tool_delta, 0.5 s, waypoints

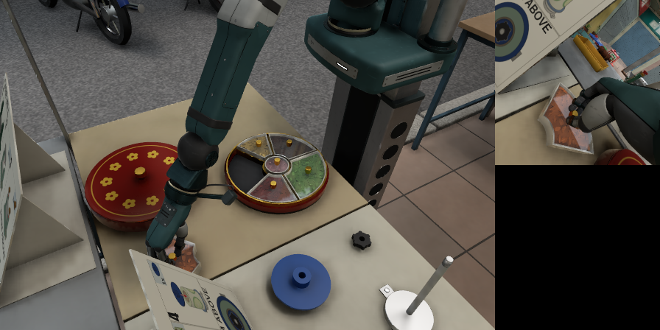R -151 655 395, 0 100 0, -65 0 -76, 8, tips 16 34 124, 24 57 125, 7 58 126. Base. Camera 701, 0 70 71, 100 -1 0

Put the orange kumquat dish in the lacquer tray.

R500500490500500500492t501513496i499494498m500494497
